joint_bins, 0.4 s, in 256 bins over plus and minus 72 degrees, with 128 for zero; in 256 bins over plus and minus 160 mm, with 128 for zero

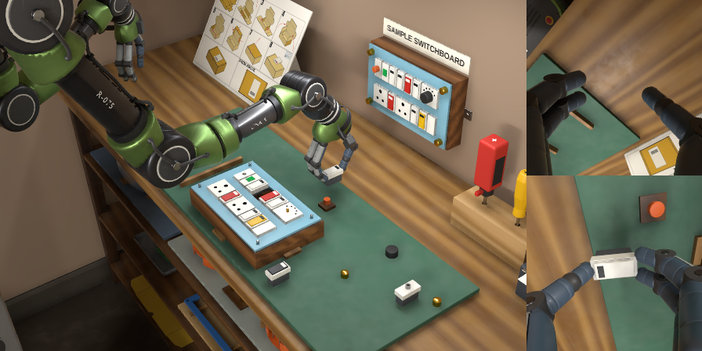R joints -7 22 72 -8 -54 -168, 670 -165 69, 0 0 -100, -100 5 0, 39, tips 0 -28 145, 12 28 147, -12 28 146. L joints 20 -2 119 -15 -80 -159, 462 386 166, 0 0 -100, 73 69 0, 56, tips 0 37 146, 12 -36 146, -12 -36 147. Torso joints 739. Base. Camera -131 -1194 1006, 42 69 -59, 83 -55 -6

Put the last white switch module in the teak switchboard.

123 106 169 127 109 129 49 128 129 128 128 128 128 128 128 128 128 128 128 128 128 128 114 128 128 128 128 128 128 128 128 128 128 128 128 128
